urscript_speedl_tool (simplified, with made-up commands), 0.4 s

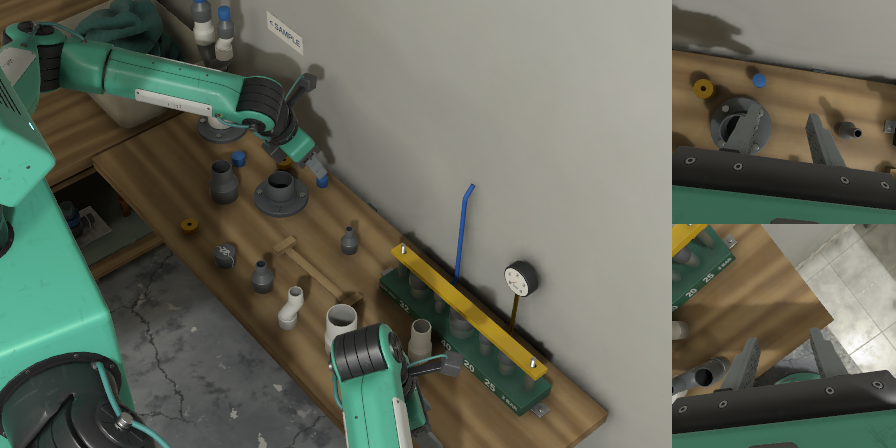R 113 1268 811, 42 90 9, 18 1 -98, 55. L -62 1308 1390, 37 89 27, 60 -1 -80, 51. Base. Camera 2190, -1 73 69, 100 1 0

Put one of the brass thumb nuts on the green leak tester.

right: speedl(in_tool([0.000, 0.000, 0.000, 0.00, 0.00, 0.00]), a=5)
right: rq_move(127)
left: speedl(in_tool([-0.026, -0.172, 0.056, 0.32, 0.00, -0.66]), a=5)
left: rq_move(138)
set_base([0.000, 0.000, 0.000])
